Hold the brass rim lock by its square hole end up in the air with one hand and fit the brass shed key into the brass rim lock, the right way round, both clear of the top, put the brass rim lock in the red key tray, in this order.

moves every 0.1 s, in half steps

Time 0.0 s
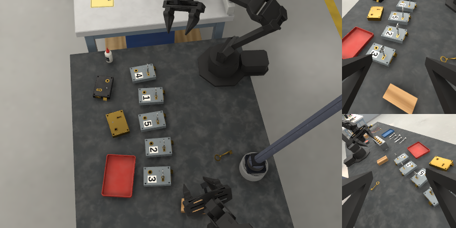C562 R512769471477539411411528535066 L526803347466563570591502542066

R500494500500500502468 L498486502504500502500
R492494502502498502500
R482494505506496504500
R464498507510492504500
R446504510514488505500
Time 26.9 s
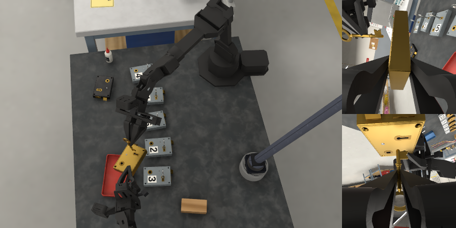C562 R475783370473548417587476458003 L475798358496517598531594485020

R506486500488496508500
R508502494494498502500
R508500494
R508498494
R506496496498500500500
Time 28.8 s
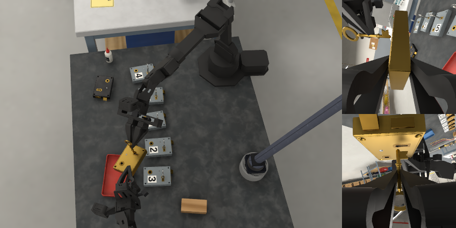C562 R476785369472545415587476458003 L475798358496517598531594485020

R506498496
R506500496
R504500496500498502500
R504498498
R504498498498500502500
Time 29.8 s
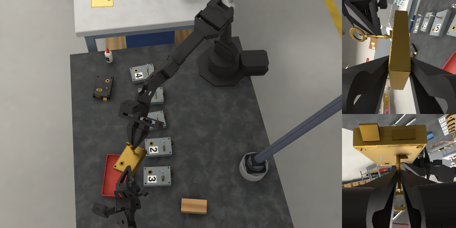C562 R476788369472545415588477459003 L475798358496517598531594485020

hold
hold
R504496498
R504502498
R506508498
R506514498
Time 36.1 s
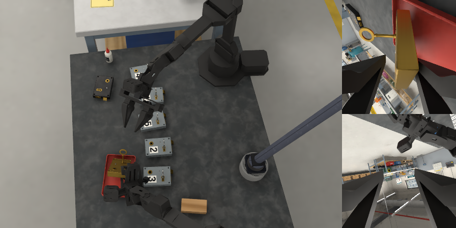C562 R474780383462542418586483452038 L465833368453559566501575434037

L492482508504498508500
hold
L496484506
L500488502504500502500
L502492498
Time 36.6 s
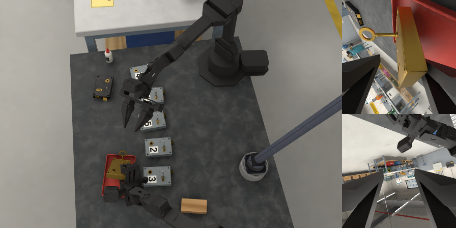C562 R474780383462542418586483452038 L464834368452557566500576435046

L504500494504502500500
L506504490
L505508488
L503510486
L501512484
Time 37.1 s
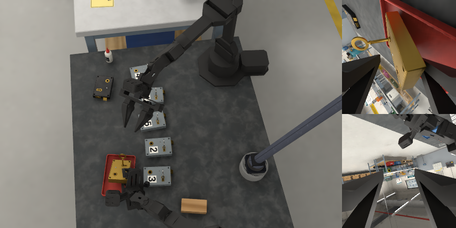C562 R474780383462542418586483452038 L465838365453557567499576435046

L499510482
L497498482506498502500
L495484482506498504500
L495474480506498506500
L497466478
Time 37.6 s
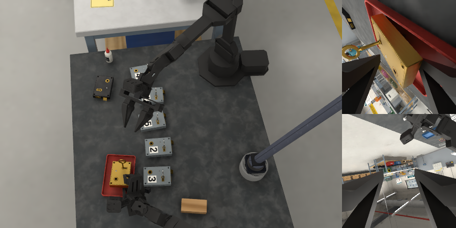C562 R474780383462542418586483452038 L466842361453557567499576435046

L497454476
L495440470508498506500
L495424466
L494404462
L494382456
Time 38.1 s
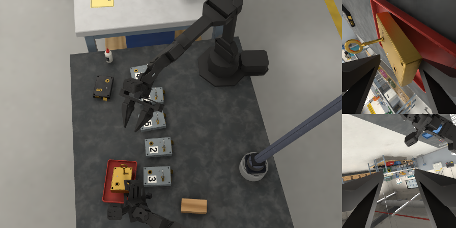C562 R474780383462542418586483452038 L468838355453557567502577436046

L496370454
L496376458
L499394466
L501428478
hold
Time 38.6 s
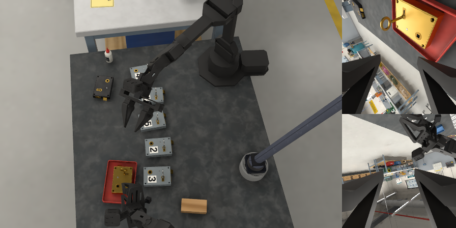C562 R474780383462542418586483452038 L467824348452556567501577436046

L500460496
hold
hold
hold
hold
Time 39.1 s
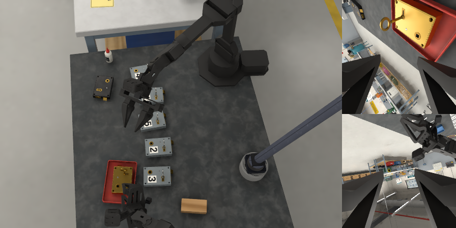C562 R474780383462542418586483452038 L468824348452556567500577436046

hold
hold
hold
hold
hold
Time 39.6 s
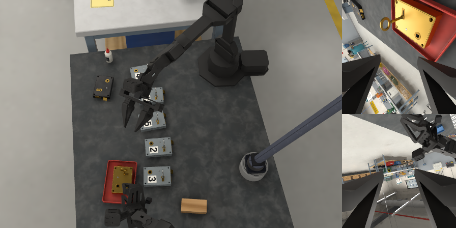C562 R474780383462542418586483452038 L468824348452556567500577436046

done
